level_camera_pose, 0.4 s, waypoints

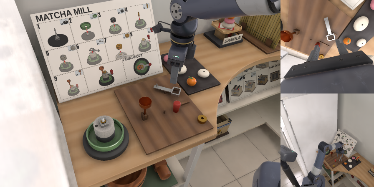R 125 479 569, 0 100 -1, 34 1 94, 56. Camera 596, 1 71 70, 100 -1 0
R531620392500600499534501594056

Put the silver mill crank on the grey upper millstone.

R535625395501600500535500594056
